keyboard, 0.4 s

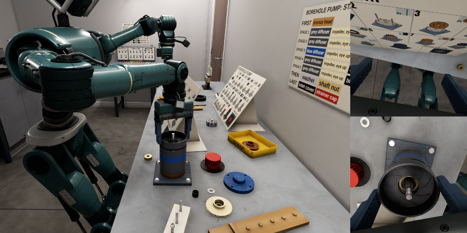R -1 313 609, -1 100 0, -92 -1 -40, 87. L -32 176 951, 0 100 0, 1 0 -100, 110. Base. Camera 457, 1 37 93, 100 -1 0

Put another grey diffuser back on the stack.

R> f6 x4
